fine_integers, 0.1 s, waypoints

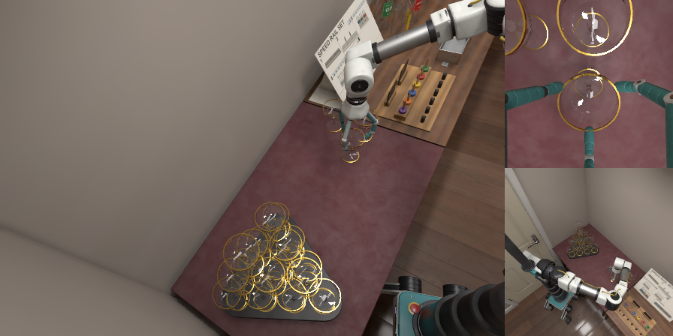R 385 -510 115, 0 0 -100, -65 76 0, 81, tips 0 -47 199, 41 24 199, -41 24 199. Base. Camera 388 194 1069, 29 -47 -83, -95 -23 -20
38489,-50998,11548,10962,-29435,11,8148,0,-4654,19856,4063,2371,19930,-4115,2440,19938,0,0,0

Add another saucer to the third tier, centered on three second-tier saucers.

38535,-50833,13727,10970,-29419,63,6746,0,-3095,19706,2095,1217,19570,-2067,1178,19577,-11,-17,-2
